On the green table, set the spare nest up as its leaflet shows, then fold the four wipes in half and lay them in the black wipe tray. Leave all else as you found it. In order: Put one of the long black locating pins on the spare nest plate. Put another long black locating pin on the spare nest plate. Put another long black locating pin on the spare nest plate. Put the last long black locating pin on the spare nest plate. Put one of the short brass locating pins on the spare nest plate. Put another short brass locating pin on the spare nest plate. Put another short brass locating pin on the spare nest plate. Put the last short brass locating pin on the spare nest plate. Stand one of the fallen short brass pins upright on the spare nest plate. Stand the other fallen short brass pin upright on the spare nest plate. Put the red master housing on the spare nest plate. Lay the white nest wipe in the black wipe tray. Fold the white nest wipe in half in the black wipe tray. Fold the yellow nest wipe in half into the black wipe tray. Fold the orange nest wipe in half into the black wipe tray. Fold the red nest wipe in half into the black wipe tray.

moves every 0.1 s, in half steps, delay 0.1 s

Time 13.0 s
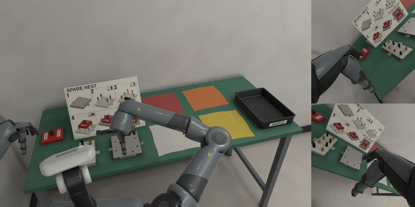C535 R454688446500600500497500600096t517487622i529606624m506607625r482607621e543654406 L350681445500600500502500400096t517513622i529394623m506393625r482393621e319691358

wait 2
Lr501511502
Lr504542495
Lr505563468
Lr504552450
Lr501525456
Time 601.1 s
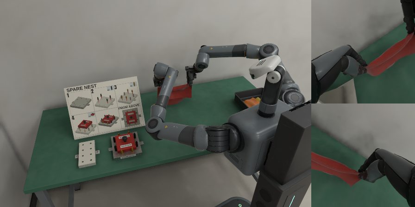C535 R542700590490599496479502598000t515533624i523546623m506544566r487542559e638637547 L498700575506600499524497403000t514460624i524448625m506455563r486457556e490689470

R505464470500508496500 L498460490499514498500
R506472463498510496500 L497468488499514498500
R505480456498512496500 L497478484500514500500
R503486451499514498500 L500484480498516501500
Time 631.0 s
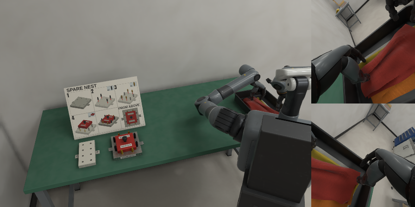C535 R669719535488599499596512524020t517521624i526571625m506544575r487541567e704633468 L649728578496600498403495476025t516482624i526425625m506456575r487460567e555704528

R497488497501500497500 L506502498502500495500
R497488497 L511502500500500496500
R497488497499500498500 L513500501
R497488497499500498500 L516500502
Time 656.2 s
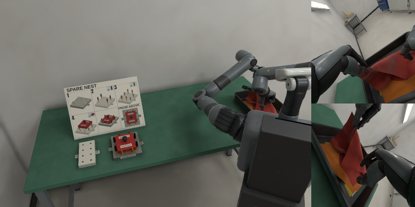C535 R645715538513599496572493569021t517521624i526572625m506544575r487541567e685629475 L647700579507600500403507476000t515459624i524448625m506455563r486457556e553695531

R489498509491470499500 L503502501
R487498510491470499500 L501502502
R487502510490470498500 L501502502
R489504511492470492500 L501502502
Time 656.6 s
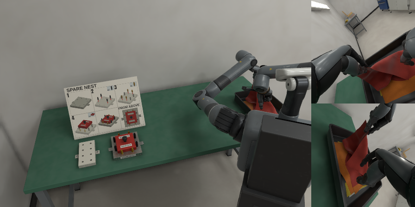C535 R642714540515598491554499584021t517521624i526572625m506544575r487541567e687630475 L647701579507600500403507476000t515459624i524448625m506455563r486457556e554695531

R489508511493470490500 L502502504
R488510512493470490500
R488510512493470490500 L501502502
R490508513493470490500
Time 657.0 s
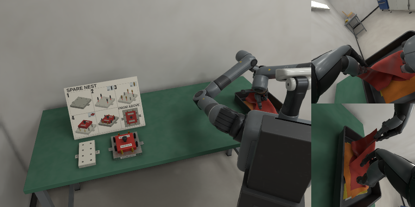C535 R640716543524596490533501594021t517521624i526572625m506544575r487541567e687632476 L647701580507600500403507476000t515459624i524448625m506455563r486457556e554695531

R490508513493470490500 L503502501
R489508511493472488500 L503502501
R489510511493472488500 L501502502
R488510512493470490500 L499502503
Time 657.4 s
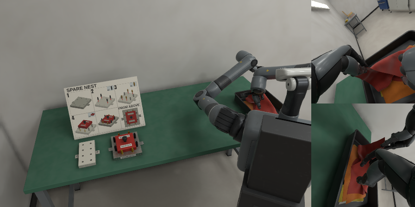C535 R638718546535593492512505599021t517521624i526572625m506544575r487541567e685634478 L648702580507600500403507476000t515459624i524448625m506455563r486457556e554695531

R489508511493470490500 L501502502
R491508510493472490500 L503502501
R491508508494474492500
R491508508494478492500 L501500502
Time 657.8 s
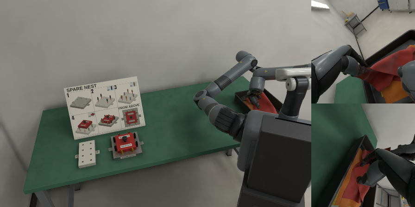C535 R636720549544590496488510599021t517521624i526572625m506544575r487541567e684637480 L648703581507600500403507476000t515459624i524448625m506455563r486457556e555695531

R492508508494480492500 L501502502
R494506507497482493500 L501502502
R496504506498484494500
R495504504496486495500
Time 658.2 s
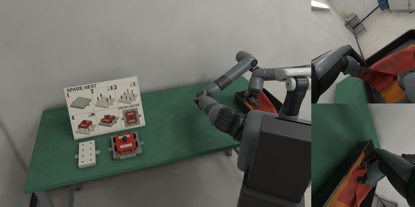C535 R634721550550587500475515596021t517521624i526572625m506544575r487541567e684638481 L648703581507600500403507476000t515459624i524448625m506455563r486457556e555695531

R497504503497490497500 L500500500
R497502503499492498500
R498502501499494498500
R500500500499496498500
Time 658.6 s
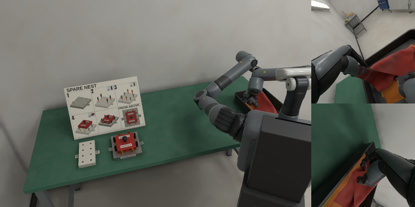C535 R634722551551586502469517594021t517521624i526572625m506544575r487541567e684639481 L648703581507600500403507476000t515459624i524448625m506455563r486457556e555695531

R500500500
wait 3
R500502500
R501504502501500497500
R503504503
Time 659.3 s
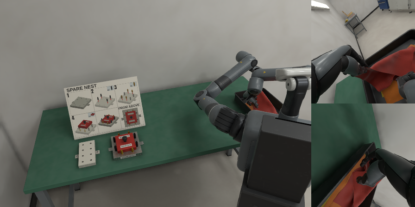C535 R634722551552585502468517593021t517521624i526572625m506544575r487541567e684639481 L648703581507600500403507476000t515459624i524448625m506455563r486457556e555695531

R504504505503498497500 L500500500
R505506507502498495500
R505508507502500495500
R506508508504500494500
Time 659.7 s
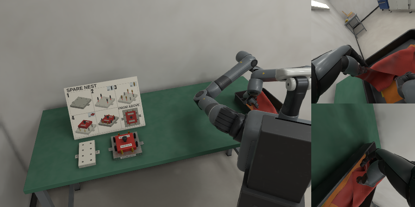C535 R635724553555583504468517593021t517521624i526572625m506544575r487541567e682640482 L648703581507600500403507476000t515459624i524448625m506455563r486457556e555695531

R506508508503498492500
R506510508503498492500
R506510508504498494500e484498503
R506508508504498494500
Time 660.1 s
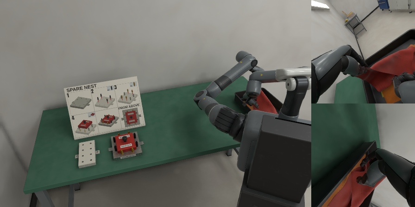C535 R636726555559580506468516593021t517521624i526572625m506544575r487541567e679640483 L648703581507600500403507476000t515459624i524448625m506455563r486457556e555695531

R509506507504500494500
R514506507
R516504506
R519502505
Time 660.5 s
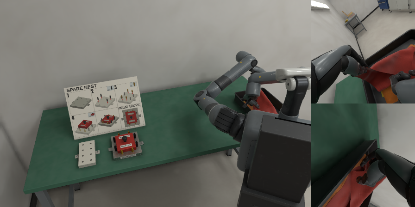C535 R638727556562578508468516594021t517521624i526572625m506544575r487541567e678640483 L648703581507600500403507476000t515459624i524448625m506455563r486457556e555695531

R521502504
R519500505
R517500504
R515500505
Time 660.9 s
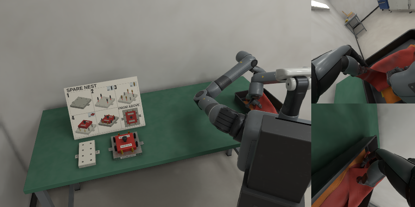C535 R643727557562578508468515594021t517521624i526572625m506544575r487541567e681640483 L648703581507600500403507476000t515459624i524448625m506455563r486457556e555695531

R512502503
R510500502
R506500500
R504500498
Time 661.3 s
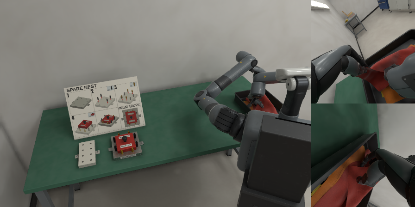C535 R645727558562578508468515594021t517521624i526572625m506544575r487541567e683640482 L648703581507600500403507476000t515459624i524448625m506455563r486457556e555695531

R502500499
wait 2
Rt500502500i500499500
Rt500506500i499495500
hold
Rt500505500i499495500
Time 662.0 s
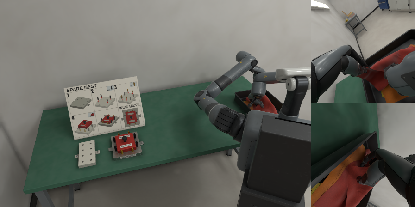C535 R646728558562578508468515594016t517524624i526569625m506544575r487541567e683640482 L648703581507600500403507476000t515459624i524448625m506455563r486457556e555695531

Rt500504500i499495500
Rt500504500i499495500
Rt500504500i499494500
Rt500504500i499494500
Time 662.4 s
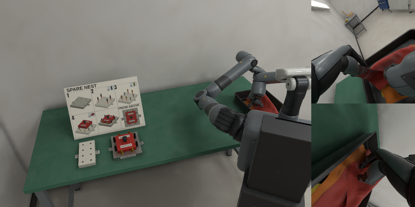C535 R646728558562578508468515594009t517528624i525564625m506544575r487541567e683640482 L648703581507600500403507476000t515459624i524448625m506455563r486457556e555695531

Rt500505500i499494500
Rt500505500i499494500
Rt500505500i499493500
Rt500505500i499493499
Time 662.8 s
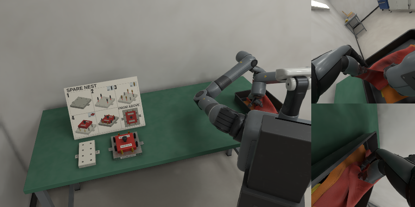C535 R646728558562578508468515594000t517534624i524557626m506544575r487541567e683640482 L648703581507600500403507476000t515459624i524448625m506455563r486457556e555695531

Rt500506500i499491498
Rt500506500
Rt500506499
Rt501508499
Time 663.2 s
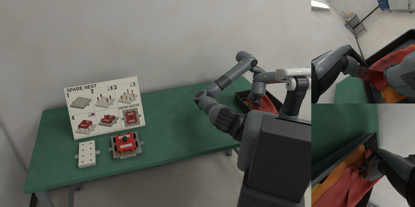C535 R646728558562578508468515594000t516537625i524552625m506544575r487541567e683640482 L648703581507600500403507476000t515459624i524448625m506455563r486457556e555695531

Rt501507498i499494498
Rt502512496i499489496m500500498r500500498
Rt502517494i498483493m500500497r500500497
hold
Rm500500497r500500497
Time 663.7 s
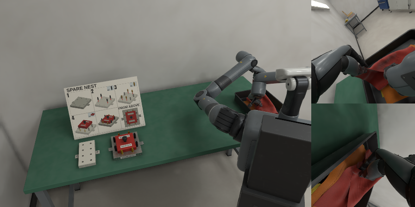C535 R646728558562578508468515594000t515539624i524550625m506544573r487541565e683640482 L648703581507600500403507476000t515459624i524448625m506455563r486457556e555695531

Rm500500497r500500497
R503498501t504517494m500500497
Rm500500497r500500497
Rm500500497
Rm500500497r500500497
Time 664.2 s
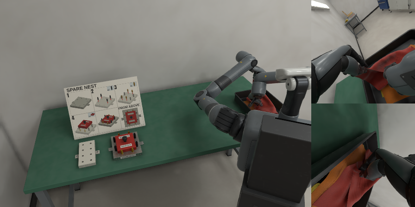C535 R646727558562578508468515594000t514539624i524549625m506544568r487541560e683640482 L648703581507600500403507476000t515459624i524448625m506455563r486457556e555695531

Rm500500497r500501497
Rm500500497
Rm500501498
Rr500501499
hold
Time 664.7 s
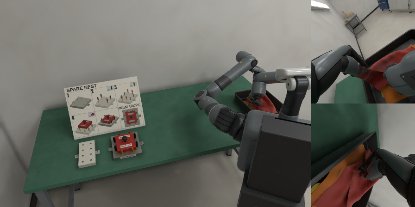C535 R646727558562578508468515594000t514539624i524549625m506545564r486542557e683640482 L648703581507600500403507476000t515459624i524448625m506455563r486457556e555695531

R500498500
Rr500501500
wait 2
R502498499
R502496499
R501494497498498501500
R500492496499498503500
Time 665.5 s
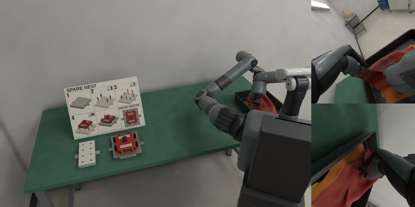C535 R646727558562578508468516594000t514539624i524549625m506545564r486543557e684640482 L648703581507600500403507476000t515459624i524448625m506455563r486457556e555695531

R500488494500500504500
R499486492498500505500
R501484491497500508500
R501482491497500508500
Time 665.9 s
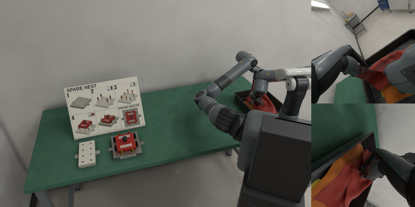C535 R646724557559581507467516593000t514539624i524549625m506545564r486543557e686639481 L648703581507600500403507476000t515459624i524448625m506455563r486457556e555695531

R501482491497500508500
R501484491497500508500
R502488490497500508500
R504490490499500507500
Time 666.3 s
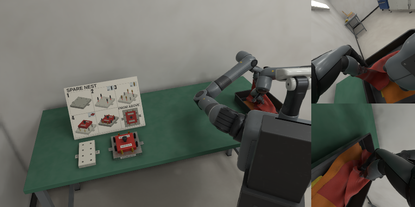C535 R646720555553585505466516593000t514539624i524549624m506545564r486543557e691637478 L648703581507600500403507476000t515459624i524448625m506455563r486457556e555695531

R504490490499500509500
R502490490498500510500
R502490490497500508500
R503490492497500508500
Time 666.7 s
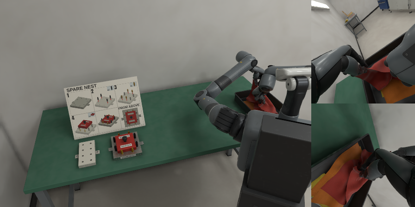C535 R647718553548588504465515592000t514539624i524549624m506545564r486543557e695636476 L648703581507600500403507476000t515459624i524448625m506455563r486457556e555695531

R503490492497500508500
R502492490497500508500
R502492490499500507500
R501492493498500505500
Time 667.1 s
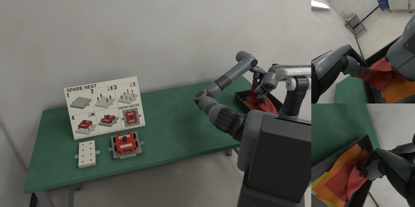C535 R647717551543590503464514592000t514539624i524549624m506545564r486543557e698636474 L648703581507600500403507476000t515459624i524448625m506455563r486457556e555695531

R502494495498500505500
R500496496
R501496497499500503500
hold
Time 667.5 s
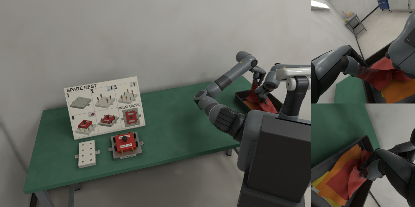C535 R647715550540592502463514592000t514539624i524549624m506545564r486543557e701636473 L648703581507600500403507476000t515459624i524448625m506455563r486457556e555695531

hold
hold
R501500497
R501498497501500502500
R503494497
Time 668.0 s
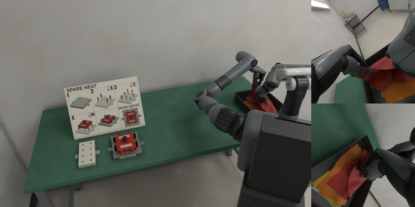C535 R647715549539592502463514592000t514539624i524549624m506545564r486543557e701636472 L648703581507600500403507476000t515459624i524448625m506455563r486457556e555695531

R503494497499500503500
R503492497500500504500 L501498497
R504492494500500504500 L501498497501500502500
R508488492500500504500 L501498497
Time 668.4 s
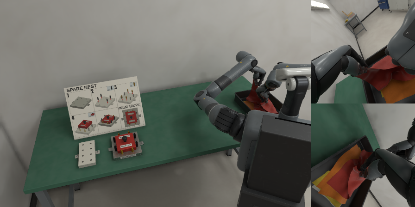C535 R648714549537593502463513592000t514539624i524549624m506545564r486543557e703636471 L648703581507600500403507476000t515459624i524448625m506455563r486457556e555695531

R508486492500500504500 L501498497
R507484491499500507500 L500496496
R507484491499500507500 L498494496498500501500
R509482490499500507500 L500494496
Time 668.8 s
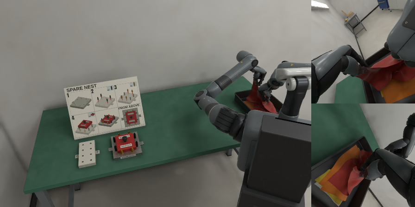C535 R649710547532595501462512592000t513539624i524549624m506545564r486543557e708636468 L648702581506600500403506476000t515459624i524448625m506455563r486457556e555695531

R508480488499500509500 L500492496501500502500
R508478488499502509500 L500492494
R508476488499502509500 L500490494499500503500
R505474487499500507500 L500490494
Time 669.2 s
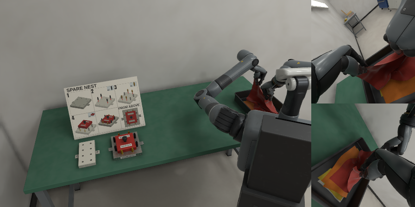C535 R651706544527596501462510592000t513539624i524549624m506545564r486543557e711635464 L648701579505600500403505476000t515459624i524448625m506455563r486457556e555694532

R503474488499500507500 L501490493499500503500
R502474488499500507500 L499488492
R502476488499500507500 L499486492499500503500
R501476487499500507500 L496484491499500503500
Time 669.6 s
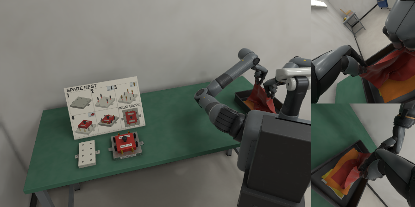C535 R651701542521598500461508592000t513539624i524549624m506545564r486543557e715635461 L648698578504600499403503476000t515459624i524448625m506455563r486457556e556693532

R499474487500500506500 L496482491499500503500
R499474487500500506500 L495480489500500504500
R498474486500498506500 L495478487
R499472487500498506500 L493478490499500503500
